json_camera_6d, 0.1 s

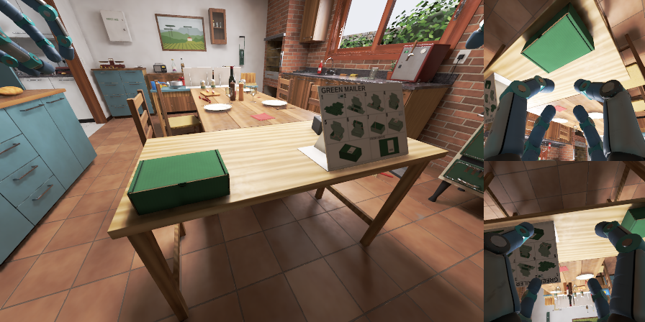R 335 -119 186, -17 52 84, -79 -58 20, 94, tips 0 -53 123, 54 0 124, 0 54 123, -53 0 123. L -279 -146 229, 23 53 81, -86 51 -9, 36, tips 0 25 124, 25 0 123, 0 -25 123, -25 0 123. Base. Head 5 32. Camera 1108, 0 -85 -53
{"right": {"position": [0.335, -0.119, 0.186], "rotation": [-0.590, 0.631, -0.504, -0.790, -0.579, 0.200], "gripper": 0.094, "thumb": [0.000, -0.053, 0.123], "index": [0.054, 0.000, 0.124], "middle": [0.000, 0.054, 0.123], "ring": [-0.053, 0.000, 0.123]}, "left": {"position": [-0.279, -0.146, 0.229], "rotation": [0.461, 0.675, -0.576, -0.856, 0.509, -0.089], "gripper": 0.036, "thumb": [0.000, 0.025, 0.124], "index": [0.025, 0.000, 0.123], "middle": [0.000, -0.025, 0.123], "ring": [-0.025, 0.000, 0.123]}, "base": [0.000, 0.000, 0.000], "head": [0.093, 0.555]}

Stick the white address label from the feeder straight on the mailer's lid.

{"right": {"position": [0.335, -0.119, 0.188], "rotation": [-0.590, 0.630, -0.505, -0.790, -0.579, 0.201], "gripper": 0.094, "thumb": [0.000, -0.053, 0.123], "index": [0.054, 0.000, 0.124], "middle": [0.000, 0.054, 0.124], "ring": [-0.053, 0.000, 0.123]}, "left": {"position": [-0.279, -0.147, 0.231], "rotation": [0.461, 0.674, -0.578, -0.857, 0.508, -0.090], "gripper": 0.036, "thumb": [0.000, 0.025, 0.124], "index": [0.024, 0.000, 0.123], "middle": [0.000, -0.026, 0.122], "ring": [-0.025, 0.000, 0.124]}, "base": [0.011, 0.000, -0.031], "head": [0.095, 0.555]}
